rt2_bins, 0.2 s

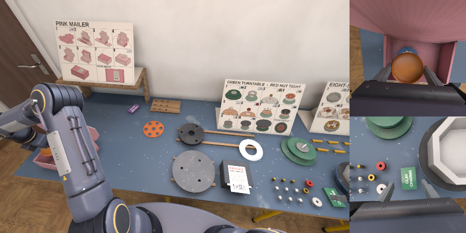R 328 -649 58, 34 3 -94, 10 -100 0, 74. L 303 650 120, 17 0 -98, 0 -100 0, 85. Base. Head 10 48. Camera 49 13 741, 66 12 -74, 17 -98 0

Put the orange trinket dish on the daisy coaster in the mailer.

0 128 128 128 128 128 128 83 131 128 108 128 128 128 66 128 128 128 128 128
